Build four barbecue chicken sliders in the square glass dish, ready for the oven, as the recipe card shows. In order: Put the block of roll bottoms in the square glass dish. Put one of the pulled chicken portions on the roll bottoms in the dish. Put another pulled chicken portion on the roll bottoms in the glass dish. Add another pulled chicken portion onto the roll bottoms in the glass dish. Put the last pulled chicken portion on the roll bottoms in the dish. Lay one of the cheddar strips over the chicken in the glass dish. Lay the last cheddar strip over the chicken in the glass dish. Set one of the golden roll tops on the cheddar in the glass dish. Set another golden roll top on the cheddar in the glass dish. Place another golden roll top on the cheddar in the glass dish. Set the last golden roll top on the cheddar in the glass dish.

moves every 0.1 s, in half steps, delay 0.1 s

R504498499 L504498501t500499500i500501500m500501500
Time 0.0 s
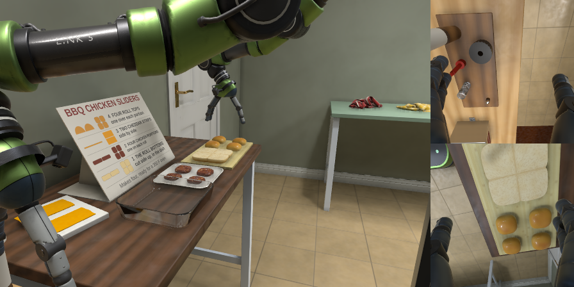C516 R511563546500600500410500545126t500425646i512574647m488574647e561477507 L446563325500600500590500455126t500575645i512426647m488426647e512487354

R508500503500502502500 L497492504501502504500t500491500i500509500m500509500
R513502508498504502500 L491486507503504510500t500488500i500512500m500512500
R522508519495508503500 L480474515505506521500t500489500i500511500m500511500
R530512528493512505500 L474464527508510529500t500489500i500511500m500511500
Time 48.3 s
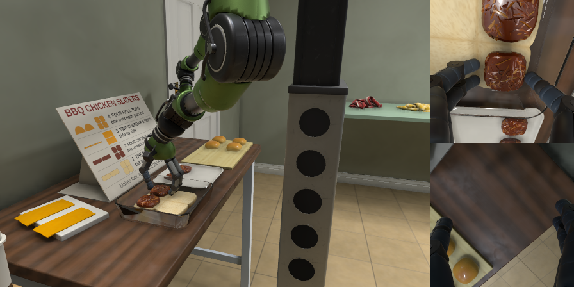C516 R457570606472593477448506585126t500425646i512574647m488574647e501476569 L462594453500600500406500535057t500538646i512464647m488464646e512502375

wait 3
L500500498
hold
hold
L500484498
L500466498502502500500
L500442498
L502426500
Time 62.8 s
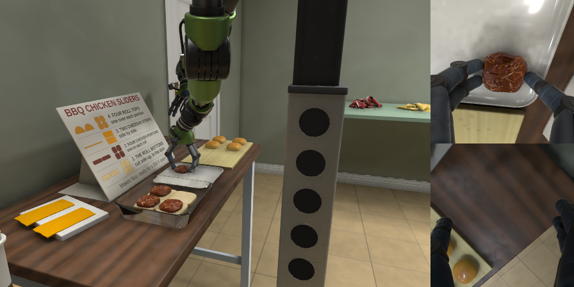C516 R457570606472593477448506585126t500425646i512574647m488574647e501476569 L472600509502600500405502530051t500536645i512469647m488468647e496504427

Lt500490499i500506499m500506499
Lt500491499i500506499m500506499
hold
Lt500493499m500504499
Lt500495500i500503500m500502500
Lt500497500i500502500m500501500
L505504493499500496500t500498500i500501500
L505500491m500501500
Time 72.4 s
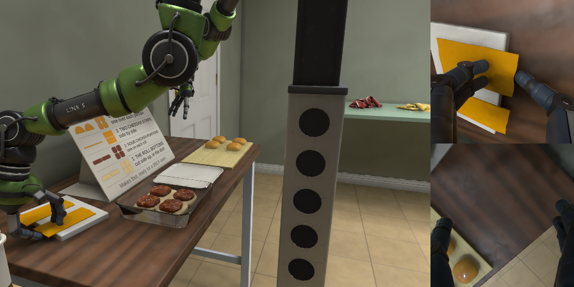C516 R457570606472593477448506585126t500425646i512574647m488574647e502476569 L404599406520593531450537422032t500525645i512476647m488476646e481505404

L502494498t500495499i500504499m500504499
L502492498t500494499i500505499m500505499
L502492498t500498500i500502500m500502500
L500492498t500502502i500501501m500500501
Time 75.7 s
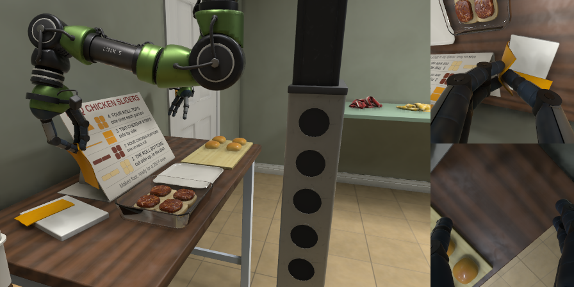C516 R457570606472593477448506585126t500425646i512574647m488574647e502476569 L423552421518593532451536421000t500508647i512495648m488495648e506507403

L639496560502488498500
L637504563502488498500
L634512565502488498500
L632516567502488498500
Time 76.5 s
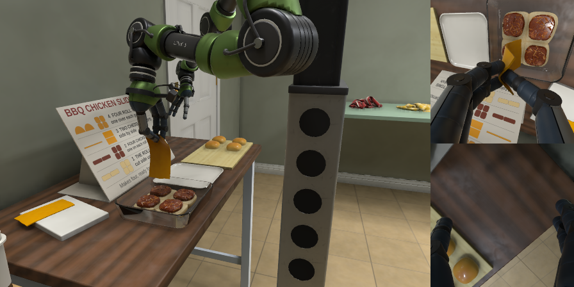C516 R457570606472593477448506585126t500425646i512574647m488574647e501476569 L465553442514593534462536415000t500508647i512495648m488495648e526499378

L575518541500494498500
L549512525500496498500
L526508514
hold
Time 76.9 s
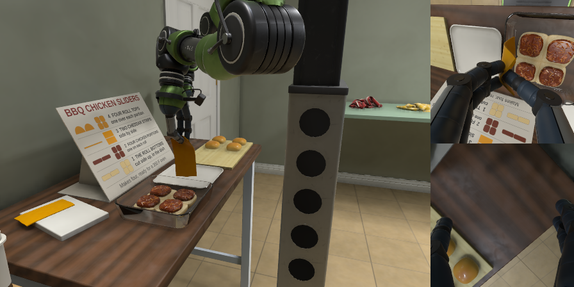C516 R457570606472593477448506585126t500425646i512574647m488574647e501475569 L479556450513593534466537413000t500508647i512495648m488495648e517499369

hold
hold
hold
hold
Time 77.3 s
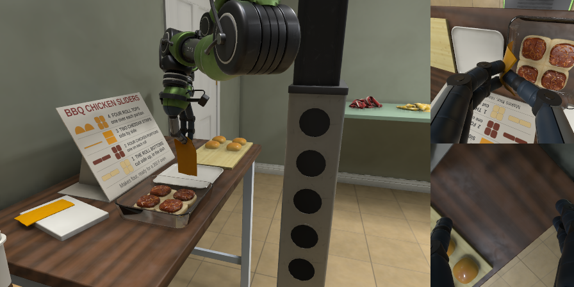C516 R457570606472593477448506585126t500425646i512574647m488574647e501476569 L480557451513593535467537413000t500508647i512495648m488495648e516499369

hold
L502516498
L501536496
L499556490502500498500
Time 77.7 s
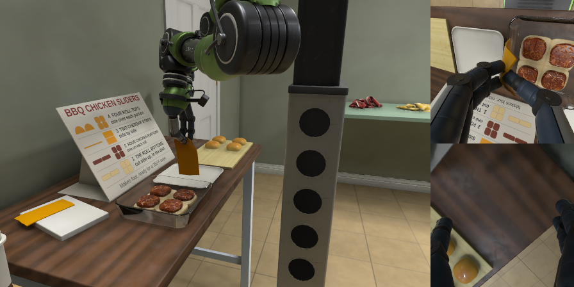C516 R457570606472593477448506585126t500425646i512574647m488574647e501476569 L480557451513593535467537413000t500508647i512495648m488495648e516499369

L495564481
L489560464
L483552449
L478550438
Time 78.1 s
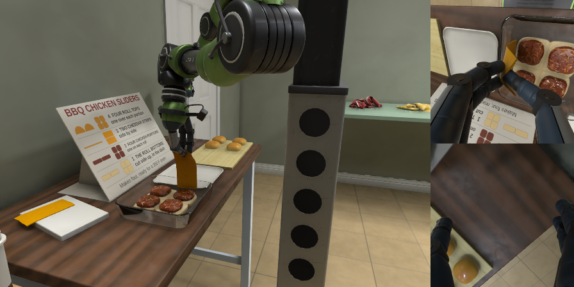C516 R457570606472593477448506585126t500425646i512574647m488574647e501476569 L479567449514592535467538414000t500508647i512495648m488495648e518498369

L479550436
L480554439
L481558445
L483558449
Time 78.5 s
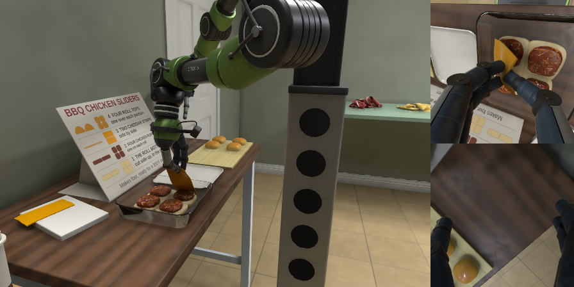C516 R457570606472593477448506585126t500425646i512574647m488574647e501476569 L476575439514592536467538414000t500508647i512495648m488495648e527496370

L484556453
L487550460
L491546466
L492540473
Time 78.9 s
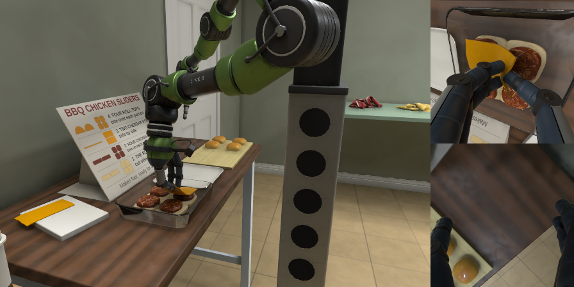C516 R457570606472593477448506585126t500425646i512574647m488574647e501476569 L473584432514592536467538414000t500508647i512495648m488495648e534496376

L493536477m500509496
Lt500496497i500502498m500501498
L497508492t500510499i500488499m500487499
L501498496t500520499i500479499m500482499
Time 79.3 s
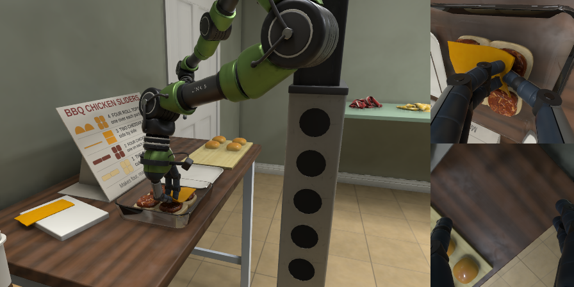C516 R457570606472593477448506585126t500425646i512574647m488574647e501476569 L472590428514592536467538414000t500508646i512495648m488495648e535497380

L501494496t500521500i500479499m500479500
L503494496t500513500
L503494496
L502496498
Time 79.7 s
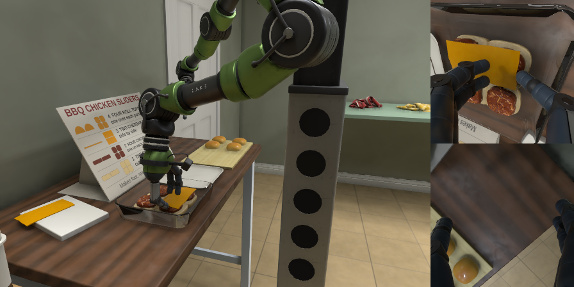C516 R457570606472593477448506585126t500425646i512574647m488574647e501476569 L471590428514592535467538414036t500528646i512475646m488475647e536496380

hold
hold
L496488487500498502500
L491474479
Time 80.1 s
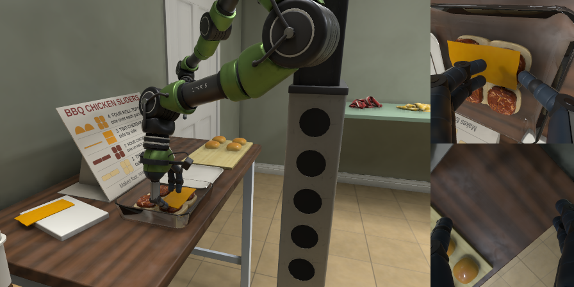C516 R457570606472593477448506585126t500425646i512574647m488574647e501476569 L472589428514593535467538414040t500529646i512472646m488472647e536496380

L489444476
L488418482
L470400496500502500500
L445398506500504500500t500499500m500501500
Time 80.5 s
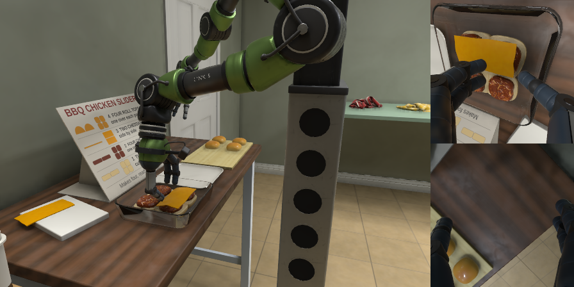C516 R457570606472593477448506585126t500425646i512574647m488574647e501476569 L470580425513593535468538413040t500529646i512472646m488472647e540495382

L413418516500508500500t500496499i500502500m500503499
L386442520500510500500t500498500m500502500
L370466518498512500500t500497499i500502500m500503500
L361482511498512500500t500501500m500501500
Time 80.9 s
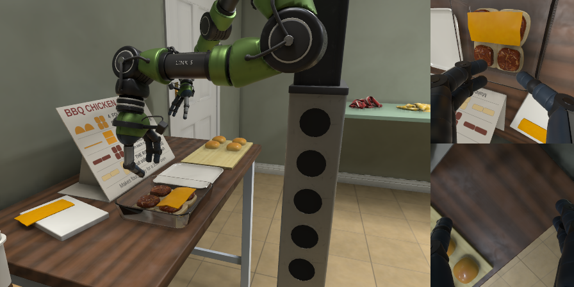C516 R457570606472593477448506585126t500425646i512574647m488574647e501475569 L456568428514593535464537415036t500527645i512474646m488474646e535499389

L361494501500512500500t500501500
L360502493500510500500m500499500
L361508485500510502500
L360512478500510502500
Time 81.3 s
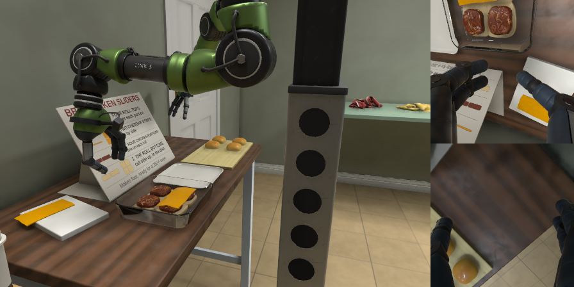C516 R457570606472593477448506585126t500425646i512574647m488574647e501476569 L433567429517593534459538417036t500527645i512474646m488474646e516505399

L362516473500510502500
L363520469500510502500
L364522465500510502500
L366524461500508502500
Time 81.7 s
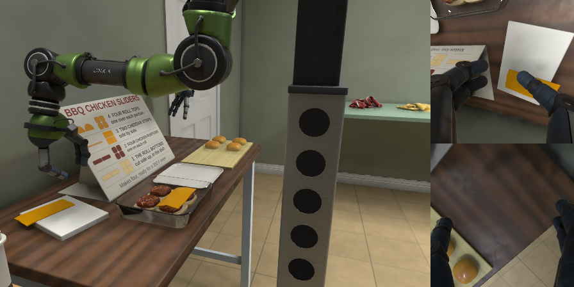C516 R457570606472593477448506585126t500425646i512574647m488574647e502476569 L411570425519593533454538420036t500527645i512474646m488474646e496507405

L376524461500508502500
L388524462500506502500
L411520469500506502500
L435514477
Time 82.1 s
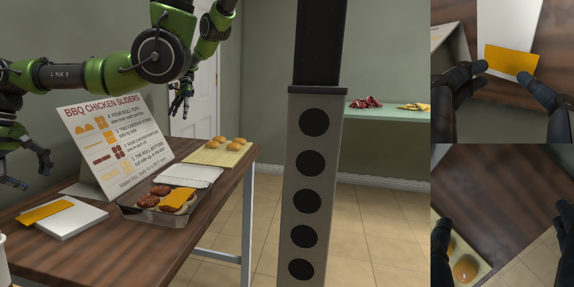C516 R457570606472593477448506585126t500425646i512574647m488574647e502476569 L390574419520593532450538422036t500527645i512474646m488474646e476504407

L463508487
L483502492
hold
hold
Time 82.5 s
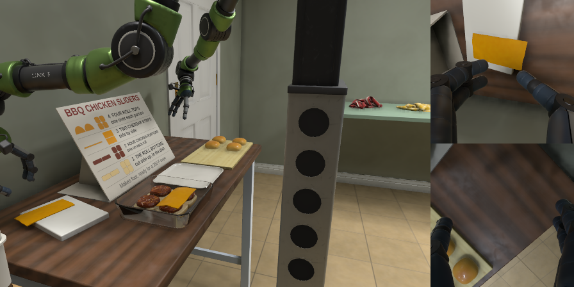C516 R457570606472593477448506585126t500425646i512574647m488574647e502476569 L384575417520593532449538423036t500527645i512474646m488474646e467502407

hold
hold
L502514498
L502532498
L502556498498502498500
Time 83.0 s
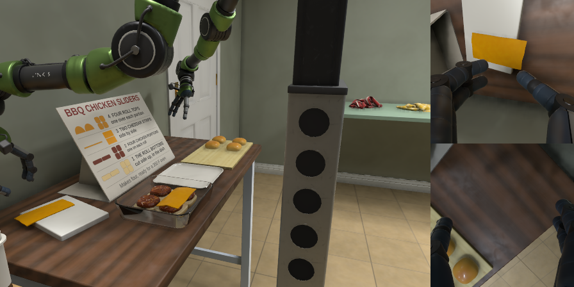C516 R457570606472593477448506585126t500425646i512574647m488574647e502476569 L384576417520593532449537422036t500527645i512474646m488474646e467502407

L502574498
L502586498
L502586500
L504574501
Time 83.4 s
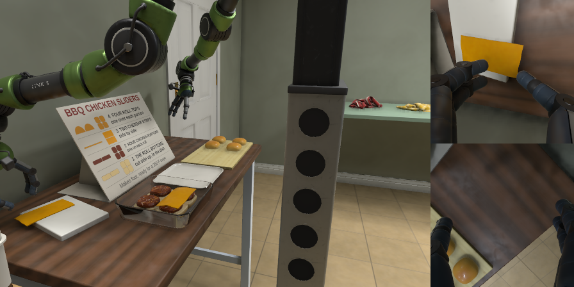C516 R457570606472593477448506585126t500425646i512574647m488574647e502476569 L384586417521593531449538423036t500527645i512474646m488474646e463500407

L504558501
L506538503
L507524507
L511512510
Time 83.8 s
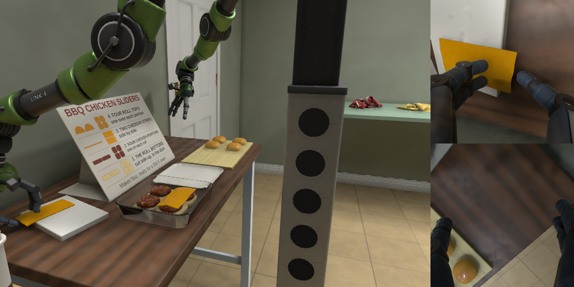C516 R457570606472593477448506585126t500425646i512574647m488574647e502476569 L384597417521593531449538423036t500527645i512474646m488474646e457498408

L511504512t500497500i500503500m500503500
Lt500498500i500501500m500502500
L507498505t500495499i500504499m500505499
L504496501t500493498i500506499m500506499
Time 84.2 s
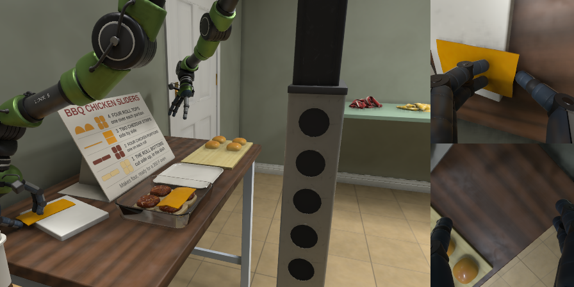C516 R457570606472593477448506585126t500425646i512574647m488574647e502476569 L385599419521593531449537423033t500525645i512476646m488476646e458498408

L502494498t500495499i500504499m500504499
L502492498t500495499i500505499m500504499
L502492498t500501502i500500501m500501501
L502492498t500499502i500502501m500502501
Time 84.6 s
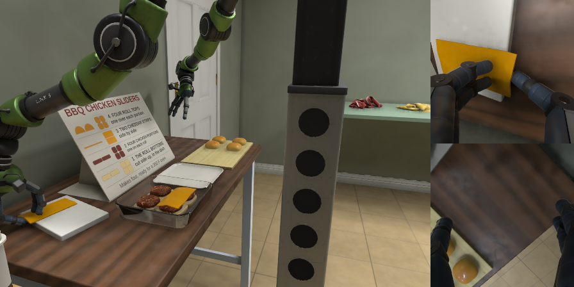C516 R457570606472593477448506585126t500425646i512574647m488574647e502476569 L385598419521593531449537423022t500519644i512481645m488481645e459498408

L502492498m500502501
Lt500496501i500503501m500504501
L500496498t500495500i500504500m500504500
Lt500495500i500504500m500505500
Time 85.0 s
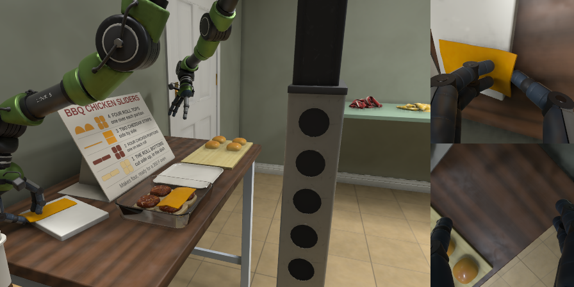C516 R457570606472593477448506585126t500425646i512574647m488574647e502476569 L386597419521593531449537423019t500518646i512482646m488483647e459499408

Lt500494500i500505500m500506500
Lt500495500i500504500m500505500
Lt500494500i500505500m500505500
Lt500494500i500505500m500506500
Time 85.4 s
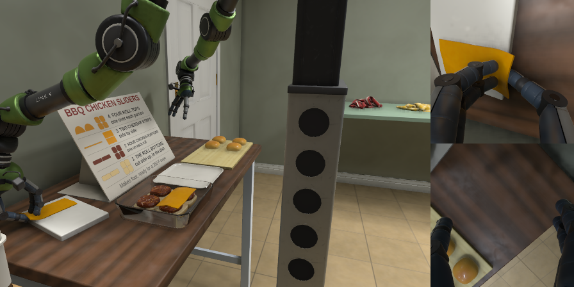C516 R457570606472593477448506585126t500425646i512574647m488574647e502476569 L385597419521593531449537423006t500511646i512487646m488489647e459498408

Lt500494500i500505500
Lt500494500i500505500m500506500
Lt500494499i500505500m500507499
Li500506500m500508499
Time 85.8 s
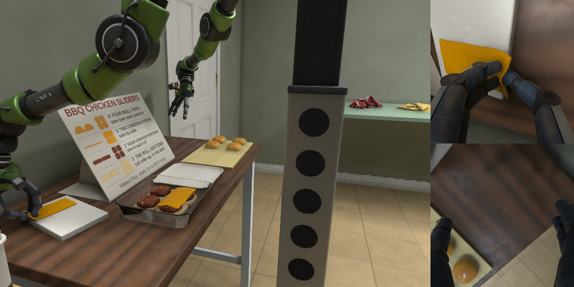C516 R457570606472593477448506585126t500425646i512574647m488574647e502476569 L385597419521593531449537423000t500507647i512492647m488492648e459498408

Lt500497498i500507499m500504498
Lt500494497i500504498m500506497
Lt500490496i500506497m500508496
Lt500487495i500508496m500511496
L504490501t500486494i500509496m500512495
L506472503
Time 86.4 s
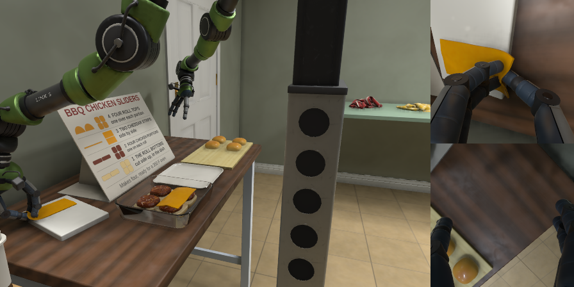C516 R457570606472593477448506585126t500425646i512574647m488574647e502476569 L385597419521593531449537423000t500506647i512493648m488493648e459498408

L507452505502500500500
L507434507
L514420516502498500500
L519408525
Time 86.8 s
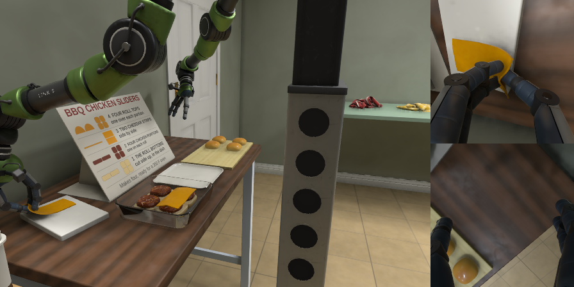C516 R457570606472593477448506585126t500425646i512574647m488574647e502476569 L386591420521593531449537423000t500506647i512493648m488494648e464500408

L524396532
L526384534
L530376530
L535370521
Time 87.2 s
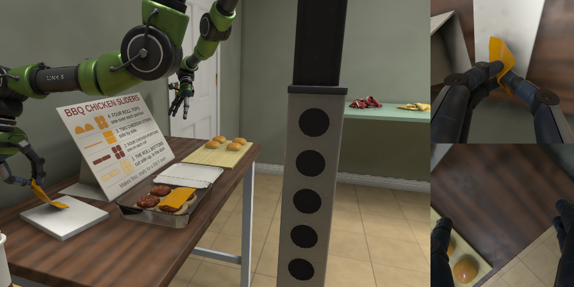C516 R457570606472593477448506585126t500425646i512574647m488574647e502476569 L389575425520593531449537422000t500506647i512493648m488494648e472503408

L556380504
L579396483502498498500
L606424476502496498500
L626452481502494498500
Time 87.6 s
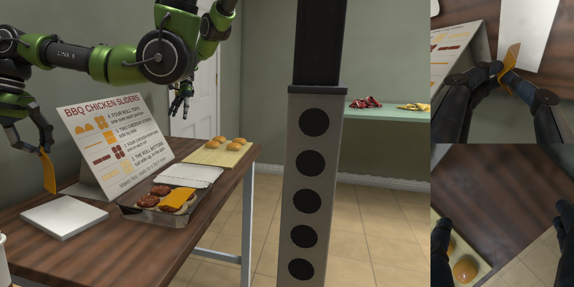C516 R457570606472593477448506585126t500425646i512574647m488574647e502476569 L397556427520593531449537422000t500506647i512493648m488494648e480505408

L637476503500492498500
L640492524500490498500
L635502543500488498500
L631508557500488498500
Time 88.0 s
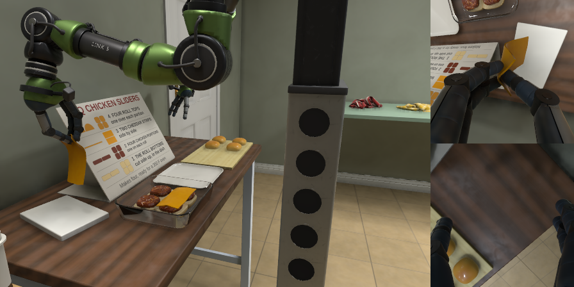C516 R457570606472593477448506585126t500425646i512574647m488574647e502476569 L417550426518593533453537420000t500506647i512493648m488494648e498507404

L626512566502488498500
L623516572502488498500
L621518573502488498500
L619520577500488498500
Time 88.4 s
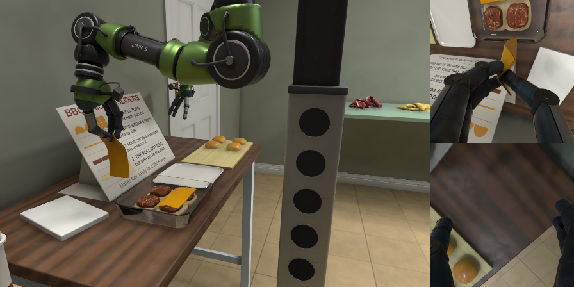C516 R457570606472593477448506585126t500425646i512574647m488574647e502476569 L438551437516593534458537417000t500506647i512493648m488494648e514506398

L613520576500488498500
L603520575500490498500
L586518564502490498500
L568514550
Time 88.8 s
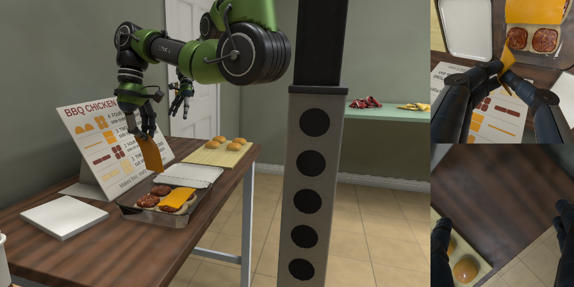C516 R457570606472593477448506585126t500425646i512574647m488574647e501476569 L456554450514593534464537414000t500506647i512493648m488494648e518504387

L544508532
hold
L509502505
hold
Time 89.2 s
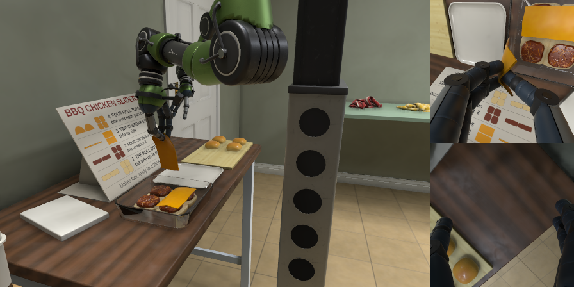C516 R457570606472593477448506585126t500425646i512574647m488574647e501476569 L464556456513593535467537413000t500506647i512493648m488494648e515503383

hold
hold
hold
hold
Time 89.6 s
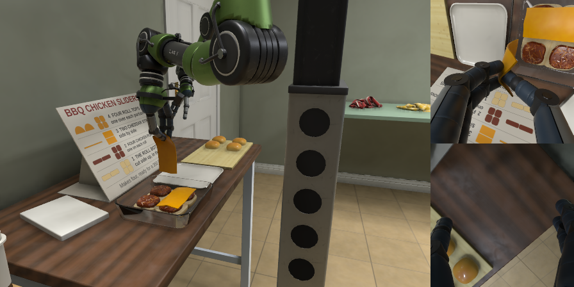C516 R457570606472593477448506585126t500425646i512574647m488574647e501476569 L465556457514593535467538414000t500506647i512493648m488494648e515503383

hold
L502516498500498500500
L501536496
L499556492
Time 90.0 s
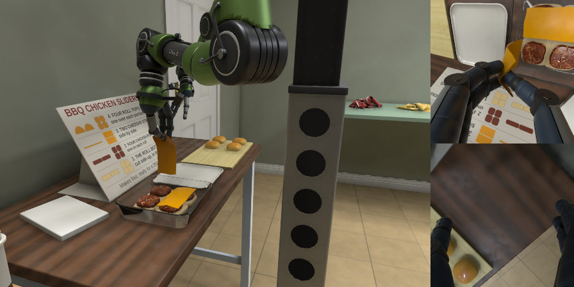C516 R457570606472593477448506585126t500425646i512574647m488574647e501476569 L465557457514593535467538414000t500506647i512493648m488494648e515503383

L494566483
L489562464500500502500
L483554449
L478548438
